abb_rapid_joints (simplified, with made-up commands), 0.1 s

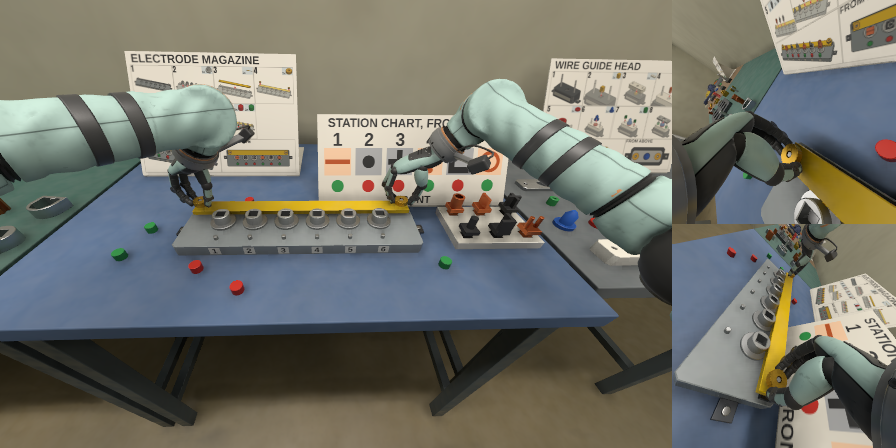R joints 104 56 -57 64 135 -89 -12, 700 -167 56, -1 0 -100, 37 93 -1, 21, tips 12 22 104, 18 56 105, 3 55 104. L joints 126 52 -97 70 119 -121 151, 704 243 55, 0 0 -100, -36 -93 0, 21, tips 13 -23 104, 18 -57 105, 4 -55 104. Torso joints 72. Base. Head -3 18. Camera 296 -6 340, 75 -5 -65, -5 -100 2
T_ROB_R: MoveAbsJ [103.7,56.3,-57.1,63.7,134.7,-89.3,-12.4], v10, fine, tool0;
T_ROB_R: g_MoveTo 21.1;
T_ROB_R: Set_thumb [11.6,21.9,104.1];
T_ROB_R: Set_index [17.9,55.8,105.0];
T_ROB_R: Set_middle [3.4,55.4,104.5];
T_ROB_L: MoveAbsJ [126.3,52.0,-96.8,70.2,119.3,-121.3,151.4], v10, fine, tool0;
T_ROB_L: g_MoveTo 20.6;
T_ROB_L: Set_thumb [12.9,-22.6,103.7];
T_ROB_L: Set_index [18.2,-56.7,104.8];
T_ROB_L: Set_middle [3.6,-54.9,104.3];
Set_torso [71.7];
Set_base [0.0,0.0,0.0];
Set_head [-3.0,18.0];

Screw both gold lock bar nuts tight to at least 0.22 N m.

T_ROB_R: MoveAbsJ [105.2,62.6,-64.0,77.2,119.1,-74.8,13.0], v600, fine, tool0;
T_ROB_R: g_MoveTo 6.5;
T_ROB_R: Set_thumb [13.8,36.2,100.3];
T_ROB_R: Set_index [17.4,45.4,102.0];
T_ROB_R: Set_middle [3.4,51.9,103.4];
T_ROB_L: MoveAbsJ [121.0,60.2,-88.0,81.5,104.8,-109.0,128.5], v500, fine, tool0;
T_ROB_L: g_MoveTo 6.0;
T_ROB_L: Set_thumb [13.6,-36.9,99.8];
T_ROB_L: Set_index [17.8,-46.4,101.9];
T_ROB_L: Set_middle [3.7,-50.0,103.0];
Set_torso [72.7];
